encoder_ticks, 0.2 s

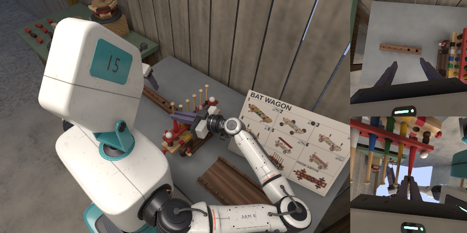R joints 76 43 -78 113 139 -41 -60, 351 75 276, -23 94 -27, -97 -24 0, 9. L joints 121 73 -100 124 90 -93 -115, 424 332 242, 33 8 -94, 25 -97 0, 80. Torso joints 324. Base. Camera -34 -402 987, 41 50 -76, 71 -70 -9
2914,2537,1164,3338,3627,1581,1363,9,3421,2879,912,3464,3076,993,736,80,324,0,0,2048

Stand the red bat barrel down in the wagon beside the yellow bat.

2892,2537,1138,3332,3631,1594,1318,0,3423,2878,913,3463,3079,990,735,80,322,0,0,2048
